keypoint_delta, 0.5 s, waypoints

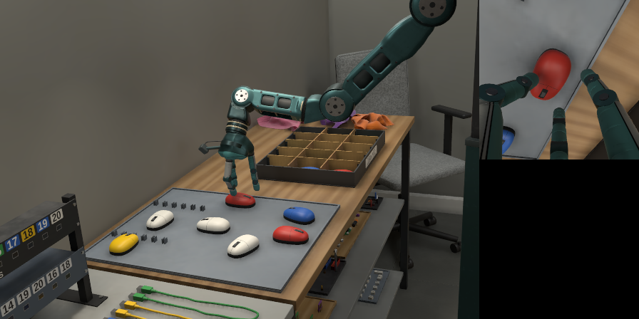R -44 637 1645, 4 100 8, 53 -9 84, 66, tips 0 -38 156, 36 21 164, -38 22 164. Base. Camera 701, -2 32 95, 100 7 0

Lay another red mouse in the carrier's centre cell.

R501499499496501495502500506t500491497i500500501m499501500 B500500500
